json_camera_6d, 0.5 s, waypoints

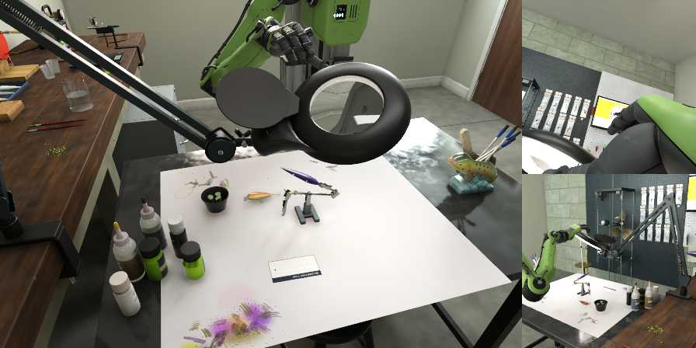R 90 -202 638, 35 87 -35, -19 -30 -93, 77, tips 64 2 116, 21 98 126, 4 91 125, -12 91 122. Camera 582, -3 -81 -58
{"arm": {"position": [0.090, -0.202, 0.638], "rotation": [0.915, -0.398, -0.063, -0.194, -0.299, -0.934], "gripper": 0.077, "thumb": [0.064, 0.002, 0.116], "index": [0.021, 0.098, 0.126], "middle": [0.004, 0.091, 0.125], "ring": [-0.012, 0.091, 0.122]}}

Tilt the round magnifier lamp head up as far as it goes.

{"arm": {"position": [0.129, -0.159, 0.613], "rotation": [0.917, -0.392, -0.069, -0.210, -0.330, -0.920], "gripper": 0.073, "thumb": [0.069, 0.003, 0.113], "index": [0.021, 0.092, 0.126], "middle": [0.004, 0.092, 0.126], "ring": [-0.013, 0.091, 0.122]}}
